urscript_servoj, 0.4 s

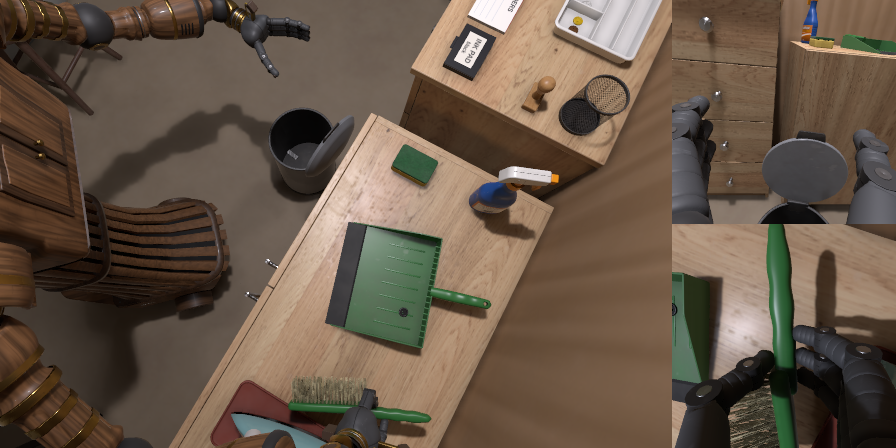R joints 20 55 83 56 -86 104, 577 -583 889, 33 3 -94, -32 -94 -14, 16, tips 0 -17 143, 23 17 146, 0 17 147, -23 17 146. L joints 13 27 51 124 -66 -21, 612 334 747, 66 -74 -7, -75 -67 1, 126, tips 0 76 145, 23 -74 147, 0 -74 147, -23 -74 147. Torso joints 709. Camera 567 -364 1740, 4 19 -98, 97 -26 -1
servoj([0.3430, 0.9521, 1.4444, 0.9835, -1.5043, 1.8191]) # right
rq_move(222) # right
set_thumb([0.000, -0.017, 0.143]) # right
set_index([0.023, 0.017, 0.146]) # right
set_middle([0.000, 0.017, 0.147]) # right
set_ring([-0.023, 0.017, 0.146]) # right
servoj([0.2193, 0.4711, 0.8951, 2.1637, -1.1583, -0.3751]) # left
rq_move(0) # left
set_thumb([0.000, 0.076, 0.145]) # left
set_index([0.023, -0.074, 0.147]) # left
set_middle([0.000, -0.074, 0.147]) # left
set_ring([-0.023, -0.074, 0.147]) # left
set_torso([0.709])

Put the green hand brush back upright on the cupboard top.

servoj([0.4258, 0.7923, 1.4976, 0.5605, -1.7101, 1.7996]) # right
rq_move(252) # right
set_thumb([0.000, 0.008, 0.131]) # right
set_index([0.023, 0.000, 0.140]) # right
set_middle([0.000, 0.000, 0.140]) # right
set_ring([-0.023, 0.001, 0.140]) # right
servoj([0.2198, 0.4707, 0.8938, 2.1637, -1.1588, -0.3759]) # left
